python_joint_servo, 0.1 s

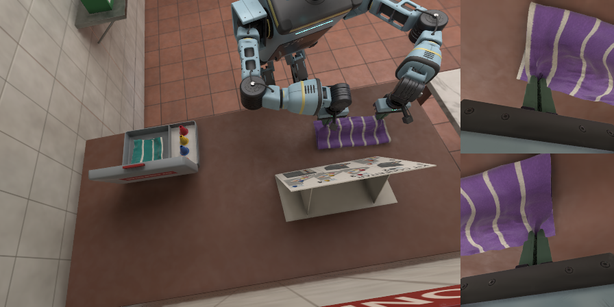R joints 120 25 -90 93 -84 89 -95, 505 -82 863, -11 4 -99, -29 -96 -1, 2. L joints 121 23 -93 77 95 -93 36, 574 134 862, -12 4 -99, -30 -95 0, 3. Torso joints 350. Base. Camera 949 -574 1816, -44 5 -90, 34 93 -11
right.servo_j([2.090, 0.437, -1.575, 1.629, -1.469, 1.559, -1.660])
right.gripper.move(0.002)
left.servo_j([2.118, 0.402, -1.620, 1.337, 1.658, -1.628, 0.631])
left.gripper.move(0.003)
torso.move(0.350)
base.move(0.000, 0.000, 0.000)

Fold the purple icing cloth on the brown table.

right.servo_j([2.102, 0.443, -1.633, 1.755, -1.558, 1.500, -1.524])
right.gripper.move(0.004)
left.servo_j([2.097, 0.491, -1.626, 1.513, 1.581, -1.532, 0.700])
left.gripper.move(0.006)
torso.move(0.349)
